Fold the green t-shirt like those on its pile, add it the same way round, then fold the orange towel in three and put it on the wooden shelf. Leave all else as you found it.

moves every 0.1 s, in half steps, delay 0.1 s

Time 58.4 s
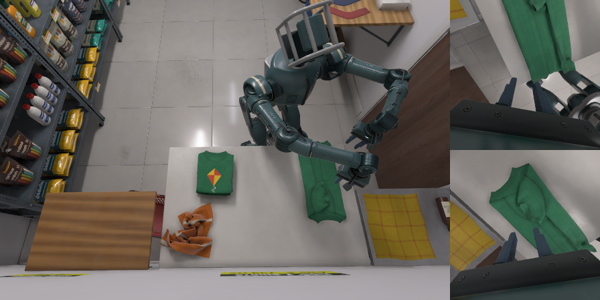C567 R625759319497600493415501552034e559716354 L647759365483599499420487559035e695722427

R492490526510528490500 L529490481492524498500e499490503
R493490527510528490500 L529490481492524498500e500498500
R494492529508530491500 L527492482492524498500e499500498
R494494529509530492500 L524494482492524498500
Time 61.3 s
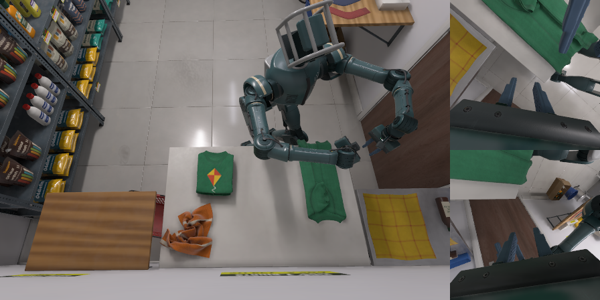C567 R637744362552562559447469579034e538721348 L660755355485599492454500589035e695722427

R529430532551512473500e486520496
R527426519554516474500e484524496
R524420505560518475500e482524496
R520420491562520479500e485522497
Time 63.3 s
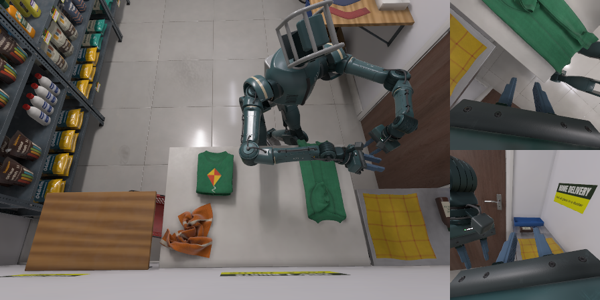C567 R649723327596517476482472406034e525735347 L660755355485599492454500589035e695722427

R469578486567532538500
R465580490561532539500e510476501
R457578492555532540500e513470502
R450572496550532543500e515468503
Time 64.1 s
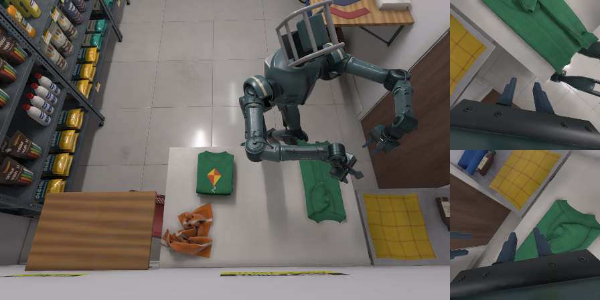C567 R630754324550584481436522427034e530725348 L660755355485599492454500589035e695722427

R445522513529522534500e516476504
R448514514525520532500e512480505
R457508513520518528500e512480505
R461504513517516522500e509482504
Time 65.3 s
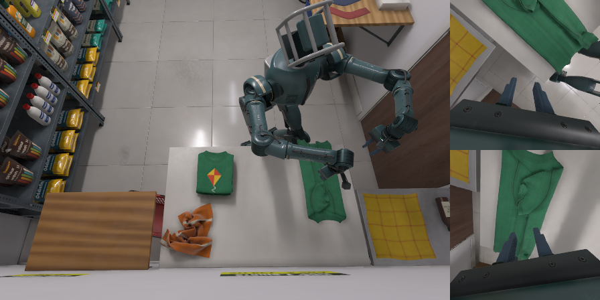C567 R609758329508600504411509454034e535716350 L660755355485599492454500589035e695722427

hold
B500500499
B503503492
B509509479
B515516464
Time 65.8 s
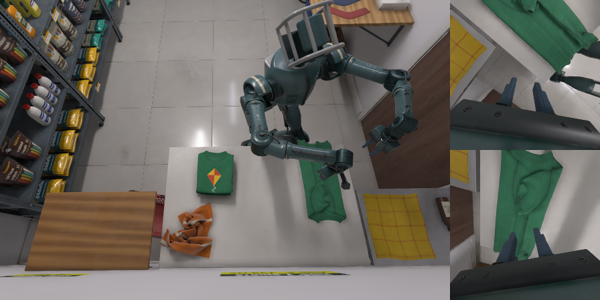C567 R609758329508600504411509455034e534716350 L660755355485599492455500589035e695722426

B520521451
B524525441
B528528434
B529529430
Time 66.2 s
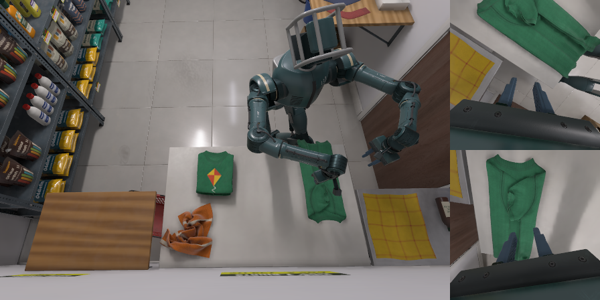C567 R601758322508600503406509468034e531716354 L655755341484599495468500595035e700722406

B529528430
B527527434
B524524441
B520520452
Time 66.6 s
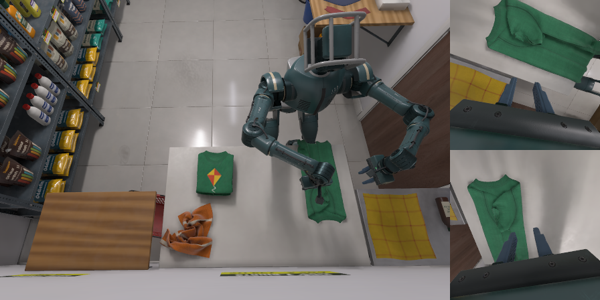C567 R588758315509600501401509489034e526716361 L645755321483599498489500599035e703722376

B515515464
B508509479
B503503492
hold
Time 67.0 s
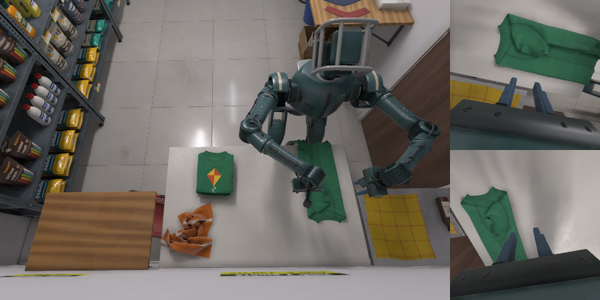C567 R580758312509600500400509501034e524716365 L638755311483599500501500600035e701722359

hold
hold
hold
R499500498500500500507 L502500499500496500507
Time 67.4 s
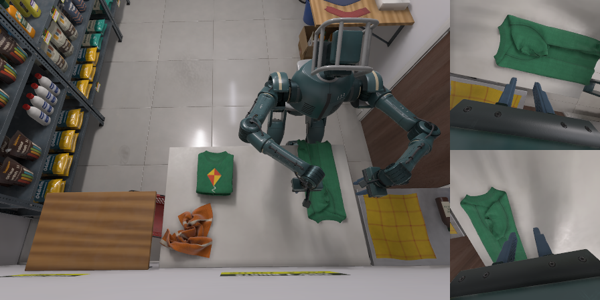C567 R580758312509600500400509501034e524716365 L638755311483599500501500600035e701722359

R501500497 L502500496502490499500
R502502496 L502502496502484499500
R501502495 L504502495503478498500
R501504493 L505504493504474500500
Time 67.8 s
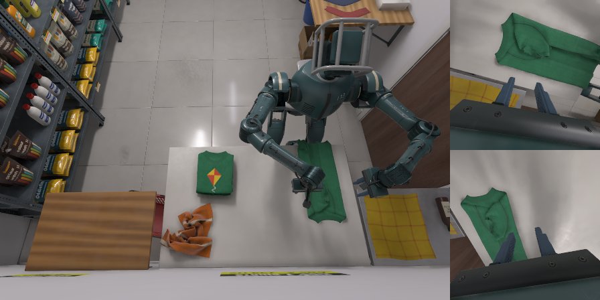C567 R580758311509600500400509501041e524716364 L638756311484599500492499600042e701722359

R502506492 L504506491504472500500
R504506491 L504510491503470498500
R506508490 L504510491503468498500
R506510490 L503510489504470500500
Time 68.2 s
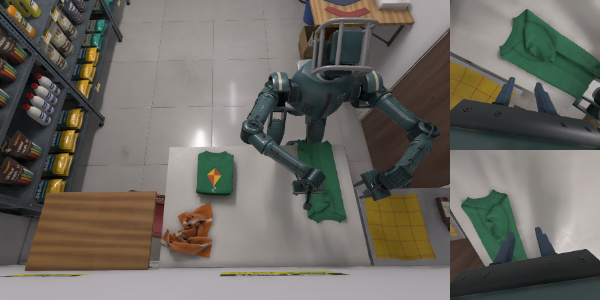C567 R581759309509600500400509501041e526716363 L639757309485599499470496595042e701722359

R507510489 L503512489504470500500
R507510489 L503516489503470498500
R507512489 L503516489503470498500e494498497
R506514487 L502516487504470500500e495498499
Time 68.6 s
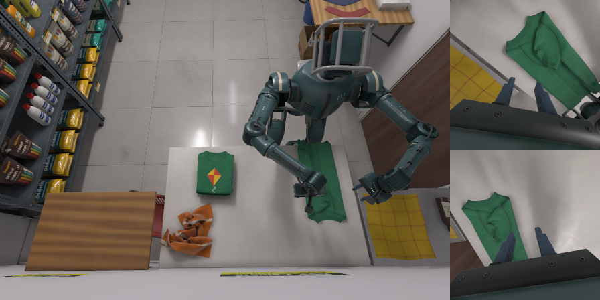C567 R583762307509600500400509501041e528717362 L640760306486599499448493585042e700723358

R508514486 L502516487504470500500
R509514488 L502518487503470498500
R509516488 L500520488503470498500
R509516488 L499520487504470500500
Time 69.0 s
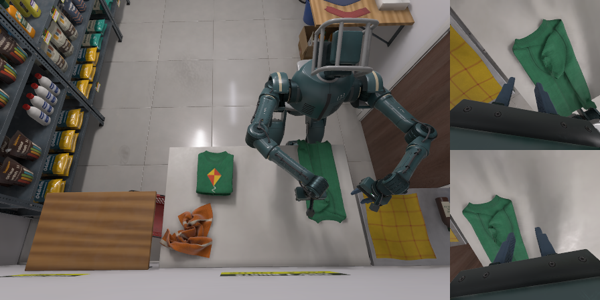C567 R585765304509600500400509501041e531719360 L640764304486599499430491571042e699724358

R511518487 L501520486506470499500
R510518485 L501520486503470498500
R510518485 L499522487503468498500
R511518487 L499522487503470498500
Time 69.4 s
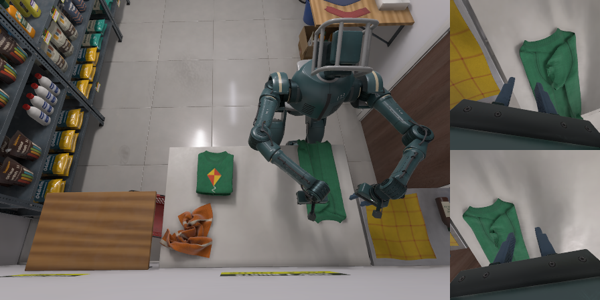C567 R587769301509600500400509501041e534721358 L640768300488599500415489552042e697726357

R511522487 L499522487503470498500
R512526484 L497526486503470498500e485502495
R515528482 L493530483503470498500
R516532484 L490532483501470497500
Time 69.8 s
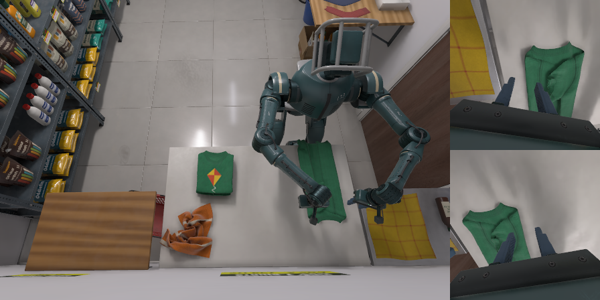C567 R590774298509600500400509501041e538724357 L640774297489599500405489530042e694727355

R516536484 L488534484502470496500
R515534482 L487532485503474498500
R514530485 L488528486502476499500
R511522491 L491522489502482499500
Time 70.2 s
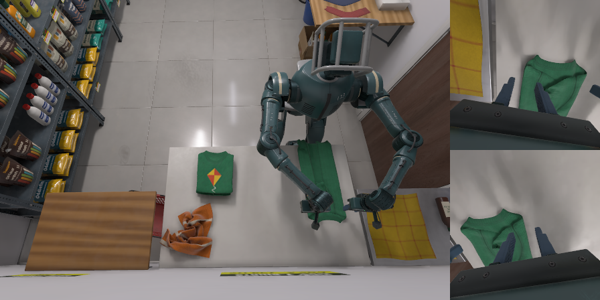C567 R593781294509600500400509501041e544728354 L637781294491600500401491509042e689730354

R508516493 L495516491502488499500
L496508498
R502502499
hold
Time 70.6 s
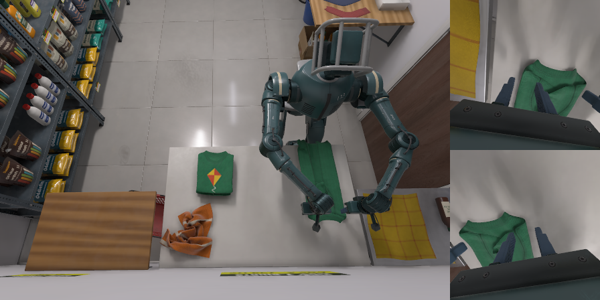C567 R595784293509600500400509501041e546730354 L636784292491600501400491501042e685732353

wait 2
R500504500 L500504500
R500510500e502498499 L502510499
R500512500 L502512499
R502510499 L499512498
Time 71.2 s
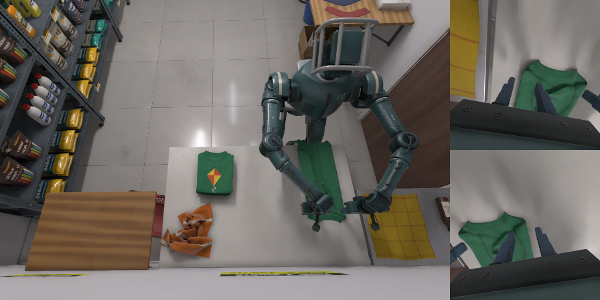C567 R595785293509600500400509501041e546730354 L636785292491600500400491501042e686733353

R502512499 L499512498
R500512500 L500512500
R500512500 L502510499
R500510500 L502510499
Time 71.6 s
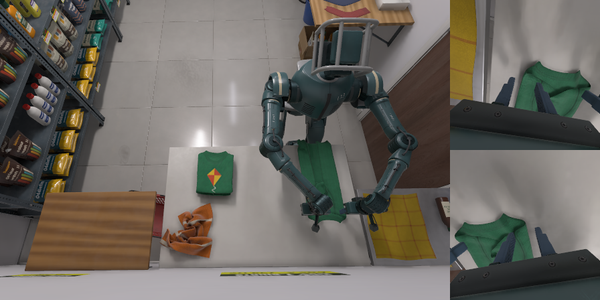C567 R595788292509600500400509501041e547731353 L636788292491600500400491501042e686734353

R502510499 L500512500
R502512499 L500512500
R500512500 L500510500497498499500
R499510498 L499510498
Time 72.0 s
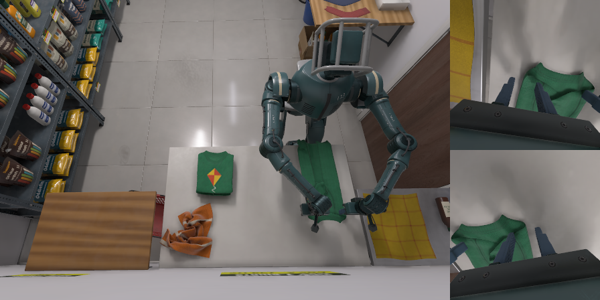C567 R595790292509600500400509501041e547733353 L636790292491600500400491501042e686735353

R499510498 L499512498500500500500
R502512499 L500512500
hold
R500502500
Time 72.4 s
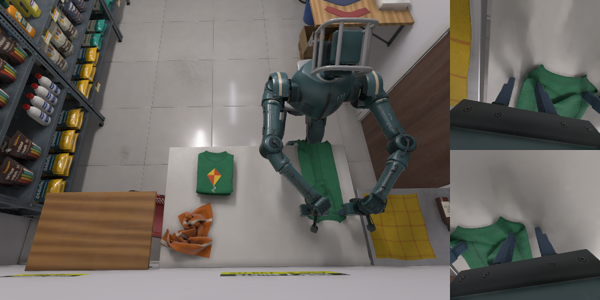C567 R595793292509600500400509501041e547734353 L636793292491600500400491500042e686736352

hold
hold
L500502500
R500504500 L500504500
R500506500 L500506500
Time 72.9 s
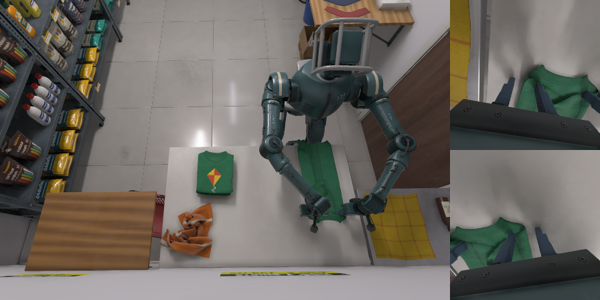C567 R595793292509600500400509501041e547734353 L636793292491600500400491500042e686737352

R500506500 L499508498
R502506499 L500508500
R502508499 L500508500
L500508500
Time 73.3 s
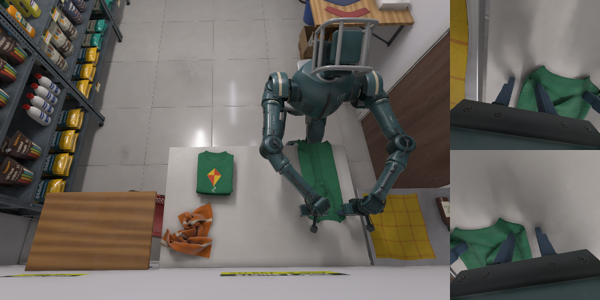C567 R595794292509600500400509501042e547735353 L636794292491600499400491500042e686737352

R500508500 L499508498
L499510498
hold
hold
R503508501502500499497 L497510499500500500497
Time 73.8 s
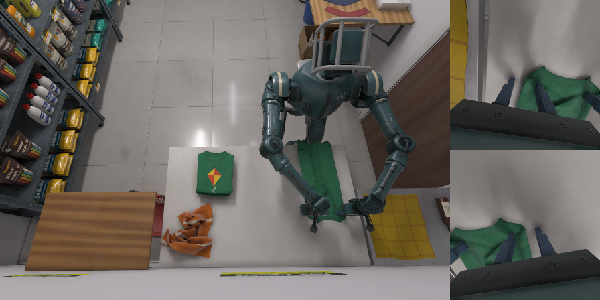C567 R595794292509600499400509501041e547735353 L636795292492600499400492500042e686738352

R504508500 L496508500
R507508501500498500497 L493508499501500502497
R509508500 L493508499
R509508500502500499497 L495506499500500500497
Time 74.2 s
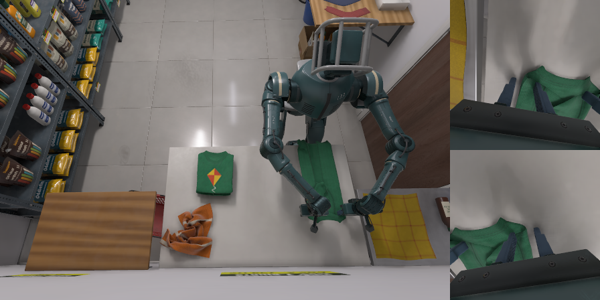C567 R595794292508600499400508500036e548735353 L636795292491600500400491500037e685738352

R509506500 L493506499
R507506501500500500497 L494506501500502500497
R507506501 L494506501
R505506501500500500497 L496506500500500500497
